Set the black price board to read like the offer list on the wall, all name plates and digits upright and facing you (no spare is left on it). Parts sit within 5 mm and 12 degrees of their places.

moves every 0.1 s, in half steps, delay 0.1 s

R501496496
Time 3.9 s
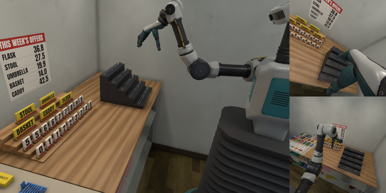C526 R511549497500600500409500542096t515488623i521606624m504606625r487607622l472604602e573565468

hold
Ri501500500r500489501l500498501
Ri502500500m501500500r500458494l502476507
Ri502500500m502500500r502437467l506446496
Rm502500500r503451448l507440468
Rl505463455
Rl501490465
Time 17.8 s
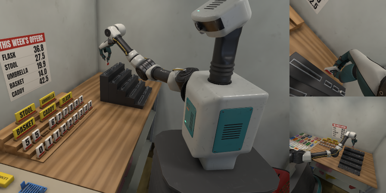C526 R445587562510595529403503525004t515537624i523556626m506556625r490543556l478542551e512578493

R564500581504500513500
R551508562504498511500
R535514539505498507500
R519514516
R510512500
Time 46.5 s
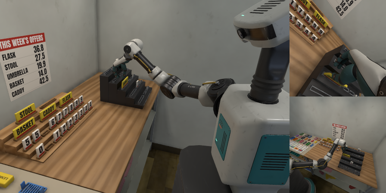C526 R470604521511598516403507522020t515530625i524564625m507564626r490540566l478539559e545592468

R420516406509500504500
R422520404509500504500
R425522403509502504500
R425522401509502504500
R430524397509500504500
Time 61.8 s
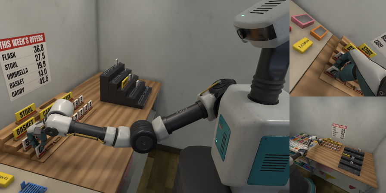C526 R404640397493600502403493524006t515537625i524557626m506557626r490540566l479539559e509608385

Rt501511496i499497498m500497498r500500498l500500498
R502498498t502514495i498495497m499495497r500500497l501500497
R502486498r500500497
R504472501r500500497l501501498
R514448511t501511496r500500497l501500498
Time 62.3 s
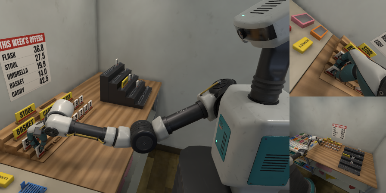C526 R404640397494600502403493524004t515538624i523557625m506557625r490540563l479539557e509608385

R527434527l500500498
R547432552r500500497l500500498
R564440571500498500500
R576452581r500501497l500501498
R581462588
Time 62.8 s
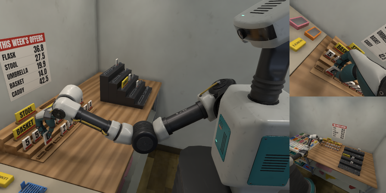C526 R412627406493600502403493524004t514538624i523557625m506557625r490540559l479540554e511612389

R581474588500498500500
R581486588r500501499l500501499
R575502579500498498500
R565514567500498498500
R546518545r499501499
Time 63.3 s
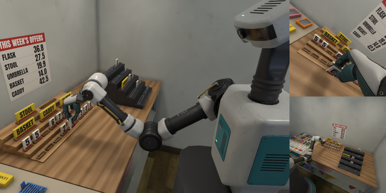C526 R431622428492600502403492522004t514538624i523557625m506557625r490542557l478542552e519623405

R529514528
R514504511
hold
hold
hold
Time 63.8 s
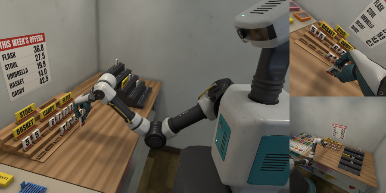C526 R437626435493600502403493522004t514538624i523557625m506557625r490542556l478542551e525627413

B501496497
B505485489
B509470478
B513456468
B515448463
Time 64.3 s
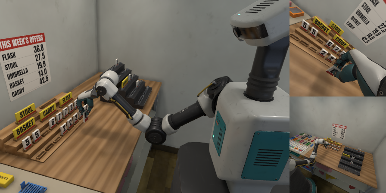C526 R439625448493600503404493526004t514538624i523557625m506557625r490542556l478542551e525627421

B515446461
B514450464
B511461471
B507476482
hold
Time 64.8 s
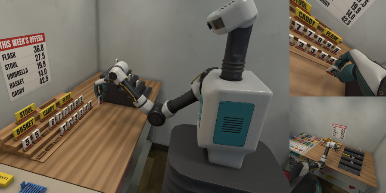C526 R448626494494600503408493538004t514538624i523557625m506557625r490542556l478542551e530627454

hold
hold
hold
Rt500511497r500501499
hold
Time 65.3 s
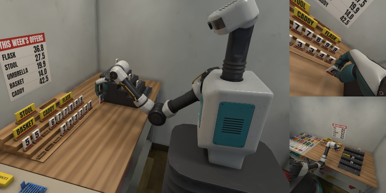C526 R448625493493600504408493538004t514538624i523557625m506557625r490542556l478542551e530627456

hold
hold
hold
hold
hold
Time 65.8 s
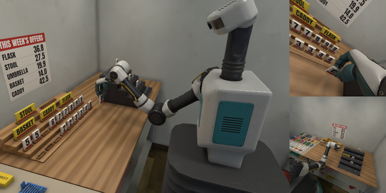C526 R448626494494600503408493538004t514538625i523557625m506557625r490543556l478542551e531627457

R505488505
R510474510500498500500
R520452522498496498500
R528434536496496497500
R537418552497496495500
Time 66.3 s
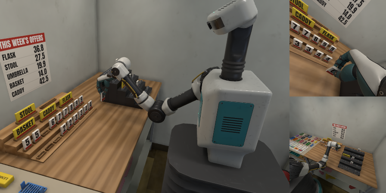C526 R450620497495600503407494537004t514538625i523557625m506557625r490543556l478542551e530625460

R546412561497494495500
R552410569497492495500
R555416575497492495500
R558430584497494495500
R560444591497494495500
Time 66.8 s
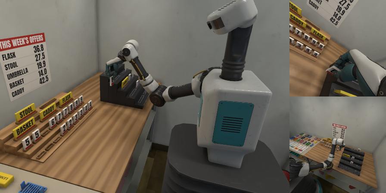C526 R462601514498600499405499532004t514538625i523557625m506557625r490543556l478542551e533612481

R564460595
R565468600498496498500
R565482600500496498500
R565490600500494500500
R566500602
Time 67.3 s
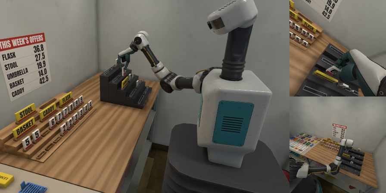C526 R475594536501600498404502528004t514538625i523557625m506557625r490543556l478542551e548599501

R566508602502496502500
R565518600
R565524598504498503500
R564534595503498505500
R564542593505498507500
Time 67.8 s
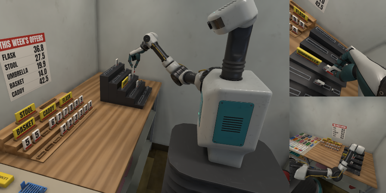C526 R492598563500600499403500525004t514538625i523557625m506557625r490543556l478542551e564590510

R559552586505498507500
R556560582505498507500
R545566565503500507500
R534564547503500505500
R520552524504500503500
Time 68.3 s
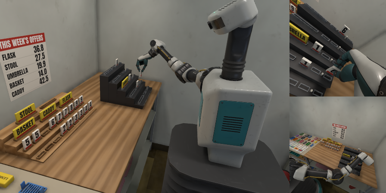C526 R505613584494600501403494524004t514538625i523557625m506557625r490543556l478542551e570586512

R511536508
R505516497
hold
hold
hold
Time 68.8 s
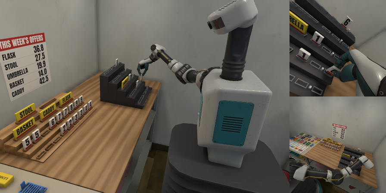C526 R506620586493600502403493524004t514538625i523557625m506557625r490543556l478542551e570588512

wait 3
R501496492
hold
R503496493
hold
hold
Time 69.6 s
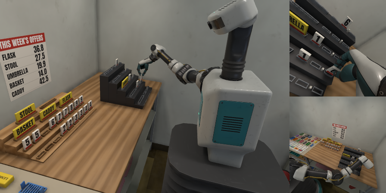C526 R506620586493600502403493524004t514538625i523557625m506557625r490543556l478542551e571588512

hold
R501502496501502496500
R498508498501502494500
R499514496501502494500t501511496i500495499m500494497
R501514496
R503512494
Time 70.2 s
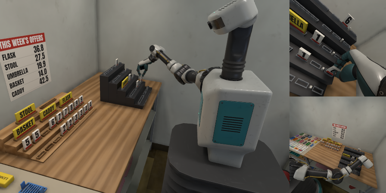C526 R506622586496600502403496525004t514538625i523557625m506557625r490543556l478542551e568588511

R503508494
hold
hold
hold
R505500495t501509497i499497499m500496498
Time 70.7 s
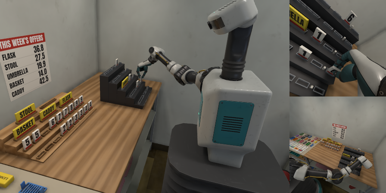C526 R506624586497600503403496525004t514538624i524556625m506557625r490543556l478542551e568589511

R505502495t500503499i500499499m500499499
R503502494t500499500i500501500m500501500
R501498494t500497500i500503500m500503500
R501488494t500495500i500505500m500505500
R501472494t501493500i500506500m500507500r500498504l501498502
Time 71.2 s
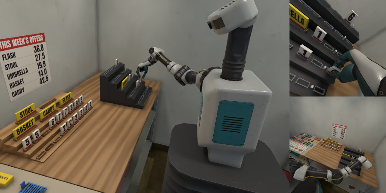C526 R506625586497600503403496525009t514536625i524559625m506559625r490543556l478542551e568590511

R498450491m500504501r500499504l500499503
R487436483t501497500r500498507l500498506
R462432466500498498500r500500504
R436436449503498496500r500500503l500500503
R419442434503498496500r500500502l501500502
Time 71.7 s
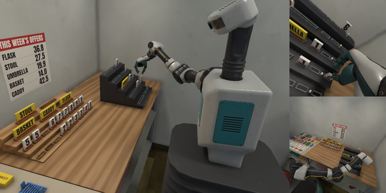C526 R501613583497600503403497524020t515530624i524564625m506564626r490541563l478539557e565587511

R416448425503498496500r500500502
R419454422503496496500r500500502
R420458418l500500501
R423460412502498498500r500499501
R425464409504498499500r500499501
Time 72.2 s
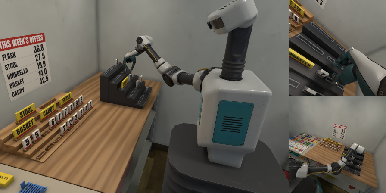C526 R482603567500600505402499522020t515530624i524564625m506564626r490541565l479539559e551591506

R430466408504498499500
R429468403504498499500
R430472404504498499500
R429478401506498499500
R430484404506500499500
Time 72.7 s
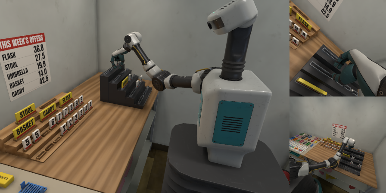C526 R463596543501600509402499521020t515530625i524564625m506564626r490540566l478539560e535595495

R429492403506500499500
R426504405506500499500
R424514406508500501500
R423526412508502501500
R424536417508502501500
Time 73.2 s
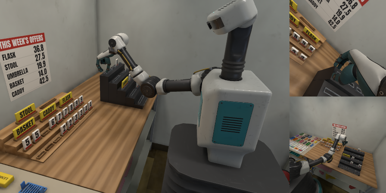C526 R444596520501599515402498521020t515530625i524564625m506564626r490540566l478539560e519598477

R423544421508502501500
R423550423510502502500
R424554425510502502500
R426558425510502502500
R430562428510502502500
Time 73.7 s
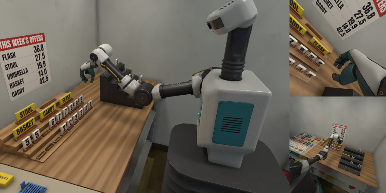C526 R427607504501598521403496522020t515530625i524564625m506564626r490540566l478539560e511600458

R434568431512502502500
R447568443510502502500
R463566457506502501500
R482552476504502503500
R494536489
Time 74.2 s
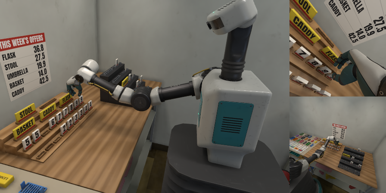C526 R412625489501596528403494524020t515530625i524564625m506564626r490540566l478539560e507600445

R500516498
hold
R502496498
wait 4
R502496500
hold
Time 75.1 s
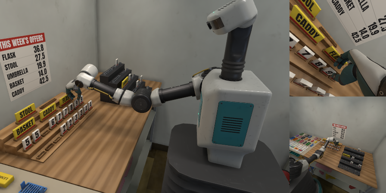C526 R411629488500596529403493524020t515530625i524564625m506564626r490540566l478539560e508602444

R502496500
hold
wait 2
R502506498500500498500
R502518498t500505500i500495500m500494500
R502524498
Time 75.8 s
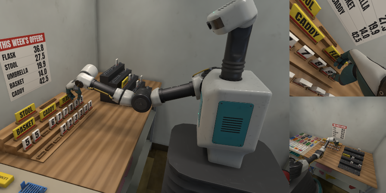C526 R411630489501596529403493524020t515530625i524564625m506564626r490540566l478539560e508602444

R501524496t500505500i500494500m500494500
R501514496t500505500i499494500m500494500
R503508496t500505500i499494500m500494500
Rt500501500i500494500m500499500
Rt500504498i500498499m500498498
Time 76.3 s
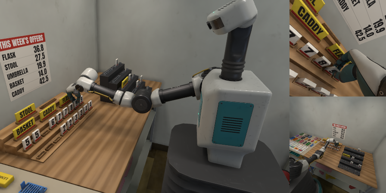C526 R411635489501596529403493524005t515535625i524555626m506555627r490540566l478539560e508603444

Rt501509497i499497498m500496497r500500499l501500499
R502496498t502513496i498496498m500494498r500500497l501500497
R500486498t502513496i499494498m500494498
R502472498i499494498r500500497l501500497
R506446499t501512496m499494497r500500497
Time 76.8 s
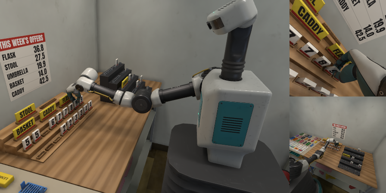C526 R411634489501596529403494524004t515537624i524555626m507555626r490540563l479539557e508603444

R514424501l501501498
R531406508498500500500r500500497l500500498
R554404516496502497500
R575412524497502495500r500501497l500500498
R590428531497504495500
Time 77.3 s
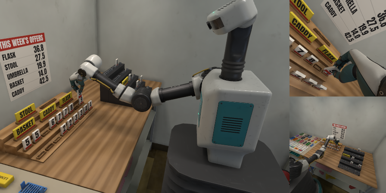C526 R418616491501596527403494525004t515537624i524555626m506555626r490540559l479539554e508602446

R597440536497504493500
R600446541497504493500r500501498l500501499
R599452549
R597456559497502495500
R591462570499502496500r499501499l500501499
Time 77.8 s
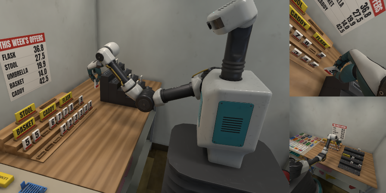C526 R441602502505597525404498527004t515537624i524555626m506555626r490541557l478541552e513607455

R583464579
R571470589502502498500
R562474595
R552478603502502500500
R545482606504500503500
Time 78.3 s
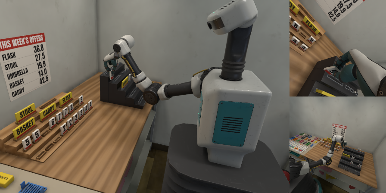C526 R459596523507596526404499528004t515537624i524555626m506555626r490542556l478542551e523607475

R541486609506500503500
R539488609505500505500
R538492611505500505500
R539496609505498505500
R543504608
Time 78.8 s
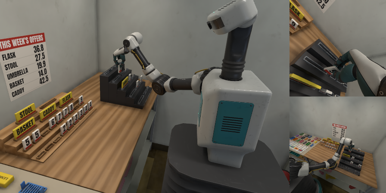C526 R468594551504596529404496528004t515537624i524555626m506555626r490542556l478542551e535600493

R550510603503496505500
R563526589
R572542570501494504500
R570554541500494502500
R556556517498496502500
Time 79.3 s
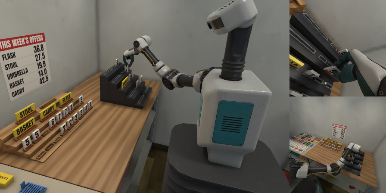C526 R480600572501595530404493525004t515537624i524555626m506555626r490542556l478542551e551595504

R533548500
R513532496
R503514496
hold
hold
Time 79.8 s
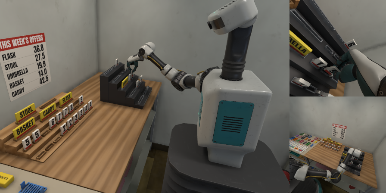C526 R487610574500596529403493524004t515537624i524555626m506555626r490542556l478542551e565598508

R503496496
hold
R501500496500496500500
R500504498502494498500
R500508500503494496500
R500512498
R501512496
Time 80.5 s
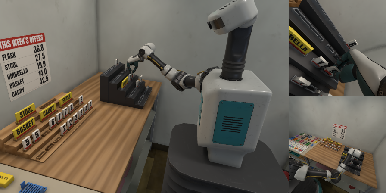C526 R487612575500596530402494521004t515537624i524555626m506555626r490542556l478542551e565598507

R501512496
R503506496
hold
hold
hold
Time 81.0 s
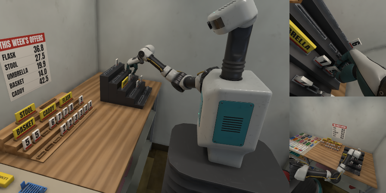C526 R487615575501595530402494521004t515537624i524555626m506555626r490542556l478542551e565599507

hold
R500498498t501509497i499495498m500496498r500501500
Rt500503499i500498499m500499499
Rt500499500i500501500m500501500r500499500
Rt500497500i500504500m500503500r500499500
R503486496t500495500i500505500m500505500
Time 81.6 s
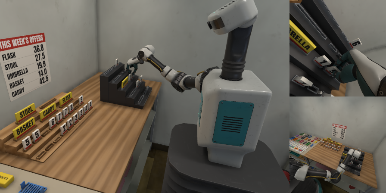C526 R487615575501595530402494521006t515535624i524556626m506556626r490542556l478542551e565599507

R503472496t500493500i500508500m500508500r500500503l500499504
R498458489500498500500t500496500i500506500m500506500r500499503l500499503
R490452480t500499500i500503500r500499507l501498506
R472458454502496498500r500500504l501499503
R456468431502496498500r500500503l500500503
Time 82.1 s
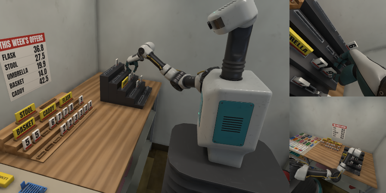C526 R486609573501596530402494520020t515529624i524564626m506564626r490541560l478540555e563598507

R444476408502494498500r500500502l500500502
R438474397502494500500r500500502
R439472393502494500500r500500502
R441470391502494500500r500500502l501500501
R443468394502496502500
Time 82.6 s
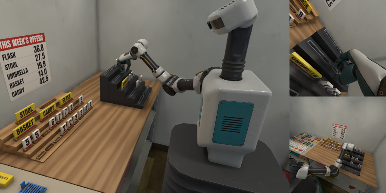C526 R473603553500595532401495515020t515530624i524564626m506564626r490541564l478539559e550604500

R441468393502496502500
R436474395501496504500
R432486398
R423508410500498502500
R416528425500500502500
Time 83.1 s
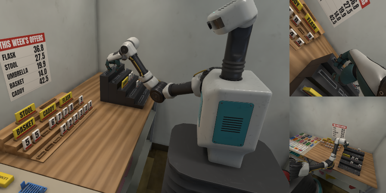C526 R458597528496594533401492512020t515530624i524564626m506564626r490541566l479539559e531609483

R412554447498502502500
R411570463498504502500
R413580474498506502500
R413580474498508500500
R414570462498510500500
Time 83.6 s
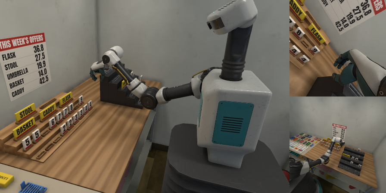C526 R436611515497595531401492514020t515530624i524564626m506564626r490541566l479539559e519609465

R412558447498512500500
R422546441498512502500
R439536444498510502500
R464530463
R485524481
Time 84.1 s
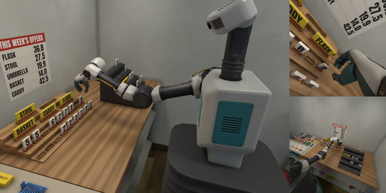C526 R416625503500596529403493523020t515530624i524564626m506564626r490541566l479539559e509601453

R499514496
R502506498
R502498498
hold
hold
